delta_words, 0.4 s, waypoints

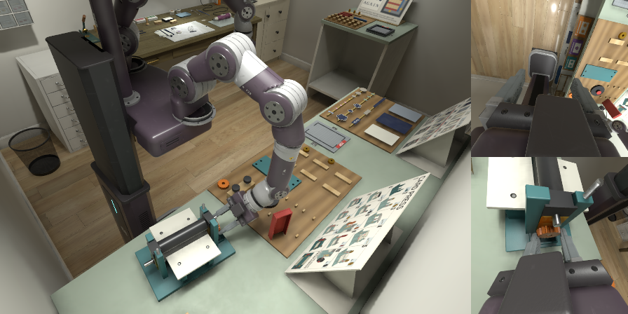R -15 774 506, -74 65 -17, -53 -40 75, 42. L 46 531 1065, 0 100 0, 70 0 -71, 94. Base. Camera 1679, 3 69 72, 100 -5 0

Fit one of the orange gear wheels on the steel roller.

R left 5 down 1 near 3 tipaway 0 close 10 L right 0 B500500500
